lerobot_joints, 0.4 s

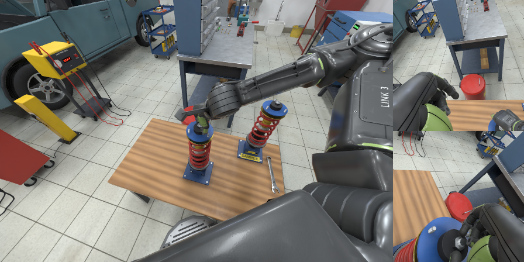R joints 118 48 -119 134 59 -70 93, 417 -159 1028, -1 -1 -100, 100 1 -1, 13, tips 17 27 106, 18 67 108, 6 43 74, -10 40 65, -21 39 59. L joints 124 18 -61 84 95 -96 71, 404 -36 1403, -8 -36 -93, -98 20 0, 44, tips 15 -6 124, 15 -87 126, 6 -43 74, -10 -40 66, -22 -39 60. Torso joints 458. Base. Camera 95 -27 1422, 60 -22 -77, -34 -94 0
{"right_j1.pos": 117.7, "right_j2.pos": 48.1, "right_j3.pos": -119.1, "right_j4.pos": 134.1, "right_j5.pos": 59.2, "right_j6.pos": -70.0, "right_j7.pos": 92.5, "right_grip.pos": 14, "right_thumb_x.pos": 17.4, "right_thumb_y.pos": 26.9, "right_thumb_z.pos": 106.0, "right_index_x.pos": 17.6, "right_index_y.pos": 67.2, "right_index_z.pos": 107.5, "right_middle_x.pos": 6.4, "right_middle_y.pos": 43.4, "right_middle_z.pos": 74.0, "right_ring_x.pos": -9.6, "right_ring_y.pos": 40.1, "right_ring_z.pos": 65.4, "right_little_x.pos": -20.9, "right_little_y.pos": 39.3, "right_little_z.pos": 59.3, "left_j1.pos": 123.5, "left_j2.pos": 17.5, "left_j3.pos": -61.1, "left_j4.pos": 84.1, "left_j5.pos": 95.0, "left_j6.pos": -95.6, "left_j7.pos": 71.4, "left_grip.pos": 46, "left_thumb_x.pos": 15.1, "left_thumb_y.pos": -6.0, "left_thumb_z.pos": 124.5, "left_index_x.pos": 14.8, "left_index_y.pos": -87.3, "left_index_z.pos": 125.5, "left_middle_x.pos": 6.2, "left_middle_y.pos": -43.3, "left_middle_z.pos": 73.9, "left_ring_x.pos": -10.1, "left_ring_y.pos": -40.4, "left_ring_z.pos": 65.8, "left_little_x.pos": -21.6, "left_little_y.pos": -39.0, "left_little_z.pos": 59.5, "t1.pos": 458.2, "forward.pos": 0.0, "left.pos": 0.0, "turn_left.pos": 0.0}

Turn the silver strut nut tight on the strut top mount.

{"right_j1.pos": 121.6, "right_j2.pos": 57.1, "right_j3.pos": -125.9, "right_j4.pos": 127.9, "right_j5.pos": 75.0, "right_j6.pos": -42.0, "right_j7.pos": 38.4, "right_grip.pos": 14, "right_thumb_x.pos": 17.3, "right_thumb_y.pos": 27.0, "right_thumb_z.pos": 105.5, "right_index_x.pos": 17.7, "right_index_y.pos": 66.4, "right_index_z.pos": 108.3, "right_middle_x.pos": 6.5, "right_middle_y.pos": 43.4, "right_middle_z.pos": 74.1, "right_ring_x.pos": -9.6, "right_ring_y.pos": 40.1, "right_ring_z.pos": 65.1, "right_little_x.pos": -20.7, "right_little_y.pos": 39.3, "right_little_z.pos": 59.3, "left_j1.pos": 123.3, "left_j2.pos": 17.7, "left_j3.pos": -61.1, "left_j4.pos": 84.4, "left_j5.pos": 94.9, "left_j6.pos": -95.4, "left_j7.pos": 71.5, "left_grip.pos": 46, "left_thumb_x.pos": 14.4, "left_thumb_y.pos": -5.9, "left_thumb_z.pos": 124.5, "left_index_x.pos": 14.8, "left_index_y.pos": -87.3, "left_index_z.pos": 125.5, "left_middle_x.pos": 6.2, "left_middle_y.pos": -43.0, "left_middle_z.pos": 73.8, "left_ring_x.pos": -10.1, "left_ring_y.pos": -40.3, "left_ring_z.pos": 64.9, "left_little_x.pos": -21.4, "left_little_y.pos": -38.9, "left_little_z.pos": 59.6, "t1.pos": 459.8, "forward.pos": 0.0, "left.pos": 0.0, "turn_left.pos": 0.0}
